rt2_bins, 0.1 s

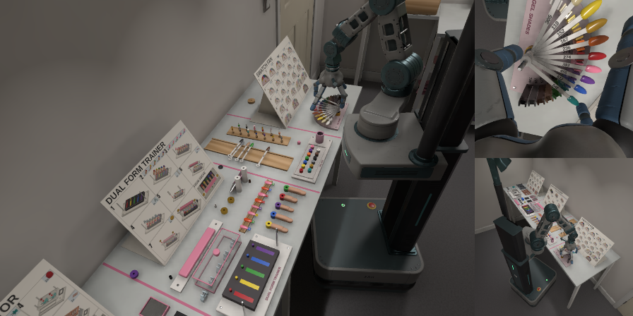R 194 -329 850, 0 0 -100, 73 -69 0, 132, tips 0 -75 157, 121 0 141, 0 77 157, -120 0 141. Base. Camera 405 1003 1721, 15 -72 -68, -99 -11 -10

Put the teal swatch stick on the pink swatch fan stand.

0 128 128 127 128 128 128 49 128 128 128 128 128 128 128 128 128 128 128 128 128 128 128
